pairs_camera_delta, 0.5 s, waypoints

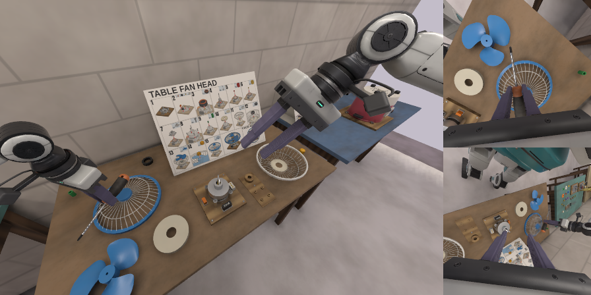R 84 0 359, -59 62 51, -80 -40 -45, 56. L -359 164 464, 1 68 74, -97 -18 18, 26. Base. Camera 566, 0 -73 -68

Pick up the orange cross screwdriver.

R: position x=-44 y=-20 z=-10 rotation rx=-0.4 ry=-4.3 rz=+7.5 | L: position x=+116 y=-48 z=-19 rotation rx=+12.6 ry=+24.9 rz=+13.5 grip=-26 | base forward=+0 left=+0 turn_left=+0.0
